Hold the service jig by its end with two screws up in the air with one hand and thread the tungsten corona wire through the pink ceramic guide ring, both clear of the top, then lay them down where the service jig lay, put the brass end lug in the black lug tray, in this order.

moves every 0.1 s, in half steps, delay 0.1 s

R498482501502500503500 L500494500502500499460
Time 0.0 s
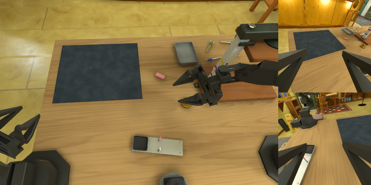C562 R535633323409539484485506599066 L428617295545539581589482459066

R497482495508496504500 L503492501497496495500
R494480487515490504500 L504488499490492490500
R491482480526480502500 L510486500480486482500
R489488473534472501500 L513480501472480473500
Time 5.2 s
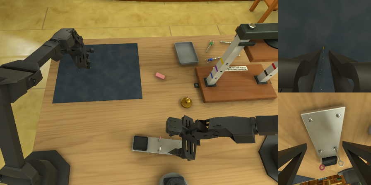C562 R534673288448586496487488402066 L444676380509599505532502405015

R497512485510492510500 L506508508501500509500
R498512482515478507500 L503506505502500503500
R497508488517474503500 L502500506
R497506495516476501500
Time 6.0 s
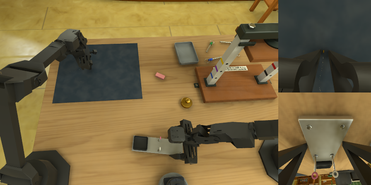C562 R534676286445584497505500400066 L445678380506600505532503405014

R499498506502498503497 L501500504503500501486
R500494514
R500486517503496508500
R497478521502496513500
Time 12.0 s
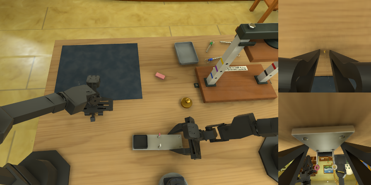C562 R535676290423564498506504400059 L462678320498599512400499493018

hold
hold
hold
hold
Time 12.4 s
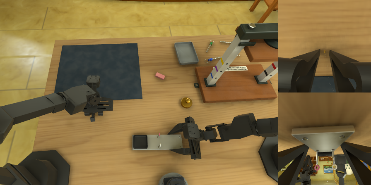C562 R535676290423564498506504400059 L462678320498599512400499493018

hold
hold
hold
hold
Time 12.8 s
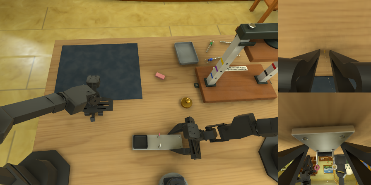C562 R535676290423564498506504400059 L462678320498599512400499493018

hold
hold
hold
hold
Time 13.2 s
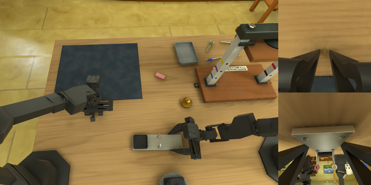C562 R535676290423564498506504400059 L462678320498599512400499493018

hold
hold
hold
hold
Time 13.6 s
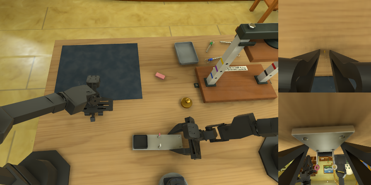C562 R535676290423564498506504400059 L462678320498599512400499493018

hold
hold
hold
L498490508500500500497
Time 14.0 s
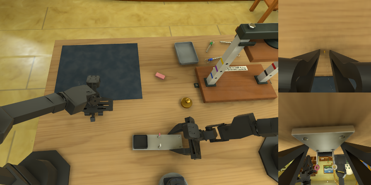C562 R535676290423564498506504400059 L462678320498599512400499493018

L496484515500498500497
L493482522499494498500
L496482527501488497500
L499486527499486496500
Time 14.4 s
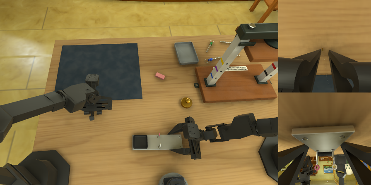C562 R535676290423564498506504400059 L460677321498599510400499491015

L501490526499484496500
L501490526498484497500
L499490527498484497500
L499490527499484498500
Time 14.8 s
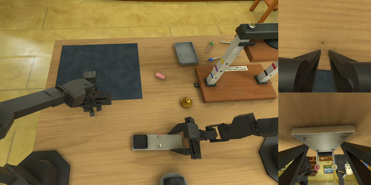C562 R535676290423564498506504400059 L460676324498600508402499482015

L499492527499484498500
L500492524501484497500
L500494522499486496500
L499502516
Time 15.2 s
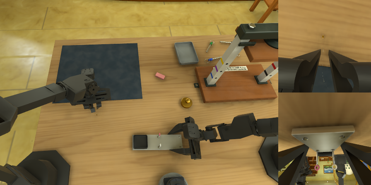C562 R535676290423564498506504400059 L459676327498600507403499474015

L498508508499494498500
L500510507502498499500
L499506506503500501500
L499502506
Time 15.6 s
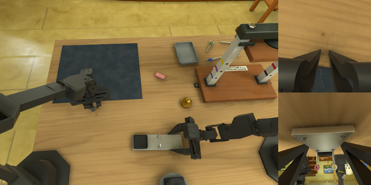C562 R535676290423564498506504400059 L458678327498600506404500472015

hold
hold
L499502503
L501502504502500499486
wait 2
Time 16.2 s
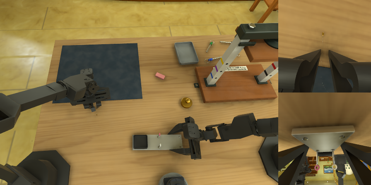C562 R535676290423564498506504400059 L459678328498600507404500473006

L494502502
hold
hold
hold
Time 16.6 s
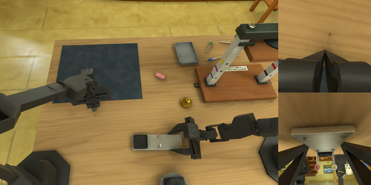C562 R535676290423564498506504400059 L459678328499600507404501473000

hold
hold
L496486505502500499500
L498474508505500497500
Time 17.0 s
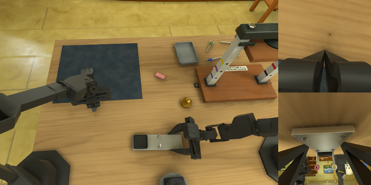C562 R535676290423564498506504400059 L459678328499600507404501473000

L497474509505500494500
L496478512508498490500
L496484512509498489500
L497488514509498489500
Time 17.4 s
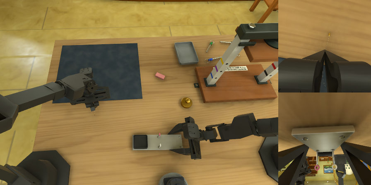C562 R535676290423563498506504400059 L458677328501600508404503473000

L499494513
L498500508504500495500
L499502506
L499502503501500497513
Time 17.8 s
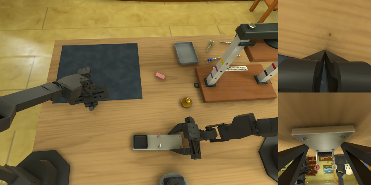C562 R535676290423563498506504400059 L458678329504599510404506473000

hold
hold
hold
hold
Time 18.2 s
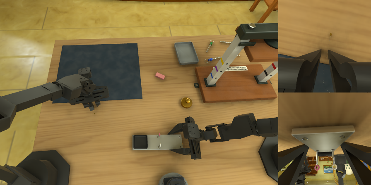C562 R535676290423563498506504400059 L458678330505599510404508473013

hold
L495496503501502502500
L495492503501504502500
L493490505501508502500
L493488507501510502500
L495480511504510502500
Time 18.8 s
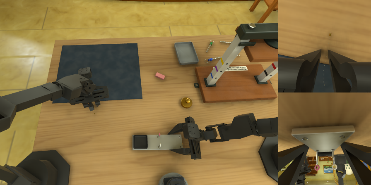C562 R535676290423563498506504400059 L458678329504599509403506476013

L500474514506508501500
L503480515506508498500
L503488515506506498500
L500494510503504498500
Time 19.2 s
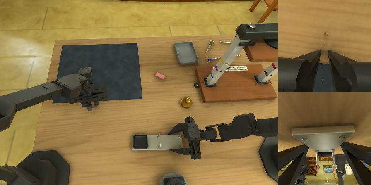C562 R535676290423563498506504400059 L457678329503600509402504481013

L496498505502502499500
L494500502
hold
hold
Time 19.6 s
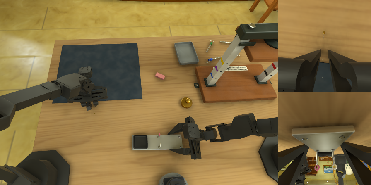C562 R535676290423563498506504400059 L456678330503600509402505482013

hold
L501498502502500499487
hold
hold
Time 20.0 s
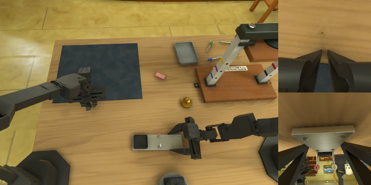C562 R535676290423563498506504400059 L455678330502600508402504482001

L511496502503500498500
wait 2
R491474504 L509482506
R483458507501500504500 L507468507
R482450505501498502500 L508456509505500497500
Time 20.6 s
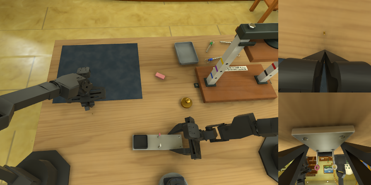C562 R535676290423564498506504400060 L454678329502600508402503481000

R479448505501496502500 L512446511
R479446505503494501500 L516438513
R477446506506494501500 L520434511
R478444507507492500500 L523426509
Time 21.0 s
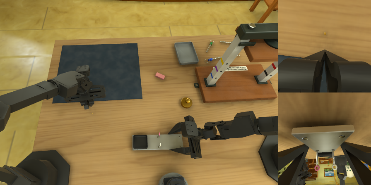C562 R534674290427568496506500400059 L455673329502600508402503481000

R477442509509492499500 L528418505504502495500
R476440507507492500500 L536414500500508490500
R476440507510490500500 L546412490495516486500
R476438507510488500500 L561424480488526479500
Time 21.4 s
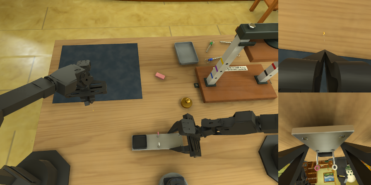C562 R533672291431572494508499400059 L458663328503600506401504483000

R476438507511488498500 L572436475482534474500
R475442505510486490500 L580444475479538466500
R473448504510484483500 L581448476480540460500
R473446504511482478500 L582454478482540456500
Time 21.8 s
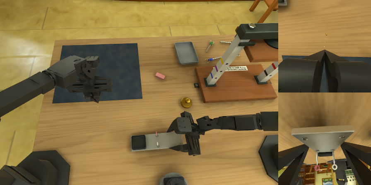C562 R532668291437578492511499401059 L469655324517598493401517502000

R472444509515482473500 L581454481486540454500
R471444515516486467500 L582452482487540453500
R471442518515488465500 L582448485491538451500
R471442518514490467500 L585444486494538448500
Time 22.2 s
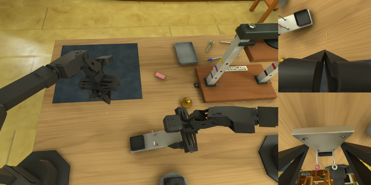C562 R529662292453588492518501402060 L481649320536590477412541523000

R471444518513492469500 L586442487497538446500
R472444516512492472500 L585438490500536447500
R476442511511492473500 L582436492502534446500
R484434508509494474500 L579432495505532443500
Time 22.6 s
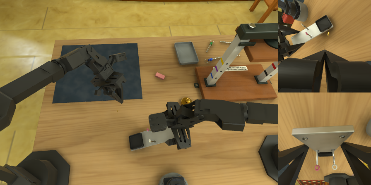C562 R525656294472596496524503403059 L494642317554577465434564539000

R494422509506496477500 L574432498507530442500
R511398512500500483500 L572428502508528441500
R530378516493502486500 L568428504510526440500
R556370522484506487500 L565424504512524439500
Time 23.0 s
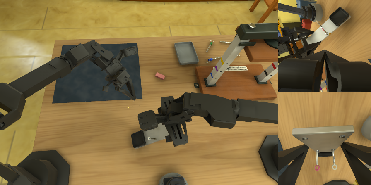C562 R526646295488599497526500404059 L505633317568559457464578551000

R580366528478508486500 L564422505513522438500
R595362529473508489500 L564420505515518437500
R602356525472506495500 L564420505516516435500
R601368513472504498500 L565420504518514437500
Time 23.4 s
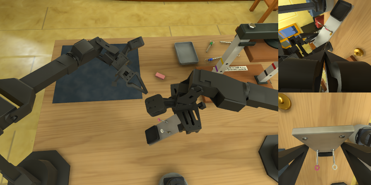C562 R539633299502599484521484404059 L515624318579538451498580560000

R597384504474502498500 L568420504519512439500
R585398497478500500500 L578422497517508443500
R573412494481498501500 L584428491517504450500
R560426493485496503500 L585442479511500463500
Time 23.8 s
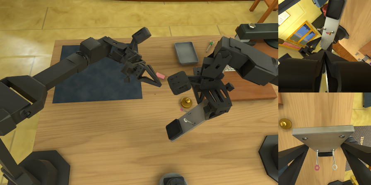C562 R553619301506595469517469407059 L525614318584517449527570566000

R549436491489496502500 L580460472
R535448491 L571472469
R523460491497498507500 L562478470
L551478475501500494500
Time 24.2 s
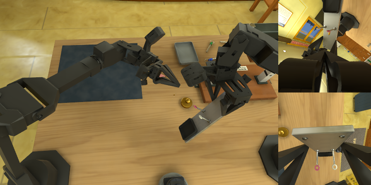C562 R560613301510592463517462409059 L538610314586509449534565568000

L540478480
L530478487
L522478493
hold
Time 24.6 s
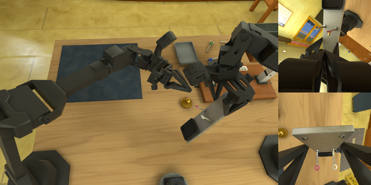C562 R560613300509592462517461409059 L544610310585509449534565568000

hold
hold
hold
hold
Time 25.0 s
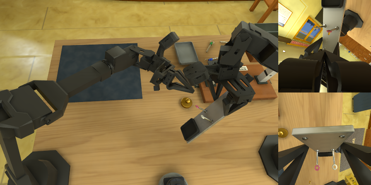C562 R560613300509592462517461409059 L545610310585509449534565568000

hold
hold
hold
hold
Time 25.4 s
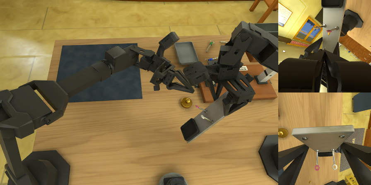C562 R560613300509592462517461409059 L545610310585509449534565568000

hold
hold
hold
hold
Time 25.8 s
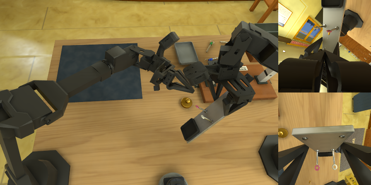C562 R560613300509592462517461409059 L545610310585509449534565568000

hold
hold
hold
hold
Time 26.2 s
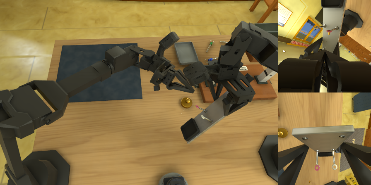C562 R560613300509592462517461409059 L545610310585509449534565568000

hold
hold
hold
hold
